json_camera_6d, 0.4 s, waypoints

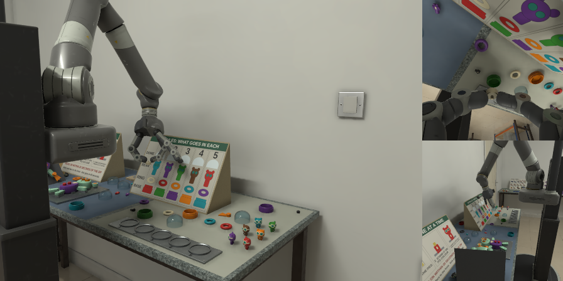R -235 80 1285, 2 98 -20, 99 -4 -10, 11, tips 0 -19 158, 30 115 164, 0 16 160, -30 115 164. Base. Camera 441, 1 -99 -15
{"arm": {"position": [-0.235, 0.080, 1.285], "rotation": [0.109, 0.201, 0.974, 0.994, -0.044, -0.102], "gripper": 0.011, "thumb": [0.000, -0.019, 0.158], "index": [0.030, 0.115, 0.164], "middle": [0.000, 0.016, 0.160], "ring": [-0.030, 0.115, 0.164]}, "base": [0.000, 0.000, 0.000]}

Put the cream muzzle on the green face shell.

{"arm": {"position": [-0.316, 0.082, 1.297], "rotation": [-0.339, 0.207, 0.918, 0.924, -0.112, 0.367], "gripper": 0.008, "thumb": [0.000, -0.018, 0.158], "index": [0.030, 0.115, 0.164], "middle": [0.000, 0.014, 0.160], "ring": [-0.030, 0.116, 0.164]}, "base": [0.001, 0.000, -0.001]}
